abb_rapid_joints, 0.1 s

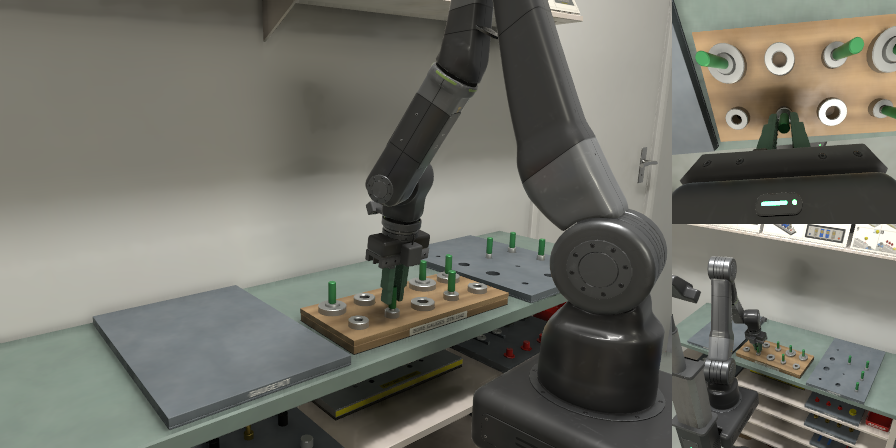R joints -12 31 117 -6 25 22, 433 2 67, 14 -1 -99, -9 -100 0, 17. Torso joints 501. Base. Camera -213 694 420, 74 -64 -23, -65 -76 0
MoveAbsJ [-11.8,31.1,116.5,-5.8,25.0,22.4], vmax, fine, tool0;
g_MoveTo 17.3;
Set_torso [501.1];
Set_base [0.0,0.0,0.0];

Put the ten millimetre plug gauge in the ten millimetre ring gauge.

MoveAbsJ [-11.8,31.1,116.5,-5.7,25.0,22.3], vmax, fine, tool0;
g_MoveTo 28.6;
